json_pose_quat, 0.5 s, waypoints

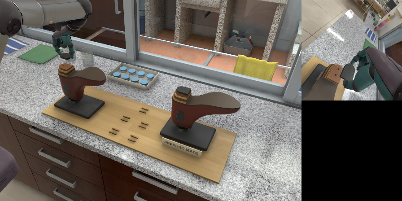R 597 1 257, 0 1 -100, 13 99 1, 31, tips 15 14 124, 15 76 125, 6 43 72, -10 40 64, -21 39 58. Base. Camera -237 -674 785, 75 26 -61, 33 -94 0
{"arm": {"position": [0.597, 0.001, 0.257], "rotation": [0.001, 0.066, 0.998, 0.005], "gripper": 0.031, "thumb": [0.015, 0.014, 0.124], "index": [0.015, 0.076, 0.125], "middle": [0.006, 0.043, 0.072], "ring": [-0.010, 0.040, 0.064], "little": [-0.021, 0.039, 0.058]}, "base": [0.000, 0.000, 0.000]}

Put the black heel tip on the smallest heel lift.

{"arm": {"position": [0.582, -0.003, 0.250], "rotation": [0.009, 0.062, 0.998, -0.001], "gripper": 0.029, "thumb": [0.015, 0.015, 0.124], "index": [0.015, 0.075, 0.125]}}
